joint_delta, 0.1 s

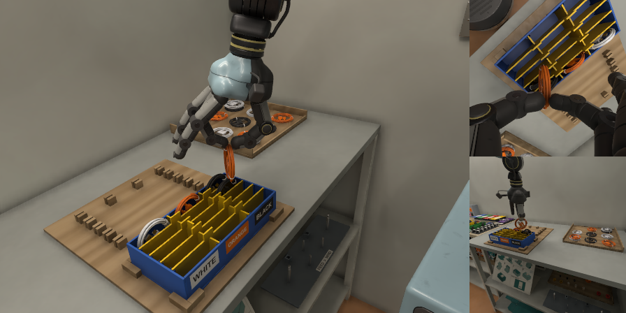R joints -64 35 -74 132 65 52 -109, 554 71 1039, 14 19 -97, 57 79 24, 4, tips 0 -16 158, 30 95 176, 0 12 160, -30 95 176. Torso joints 550. Base. Camera 136 476 1339, 62 -62 -49, -73 -68 -5

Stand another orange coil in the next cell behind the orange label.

R437517469508522488622496t500508495i500500500m500489494r500499500 B500500500
